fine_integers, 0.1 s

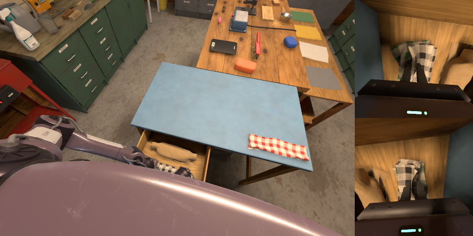R 238 29 753, 8 0 -100, -100 0 -8, 14. L 239 194 752, 9 -1 -100, 100 0 9, 13. Base. Camera 119 20 1618, 50 14 -86, 27 -96 0
23784,2948,75306,-21784,21808,-878,1413,23898,19417,75215,21683,21784,890,1312,0,0,0

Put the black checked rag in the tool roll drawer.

23769,2965,75301,-21791,21812,-874,1965,23896,19426,75211,21682,21786,911,2400,-19,9,2
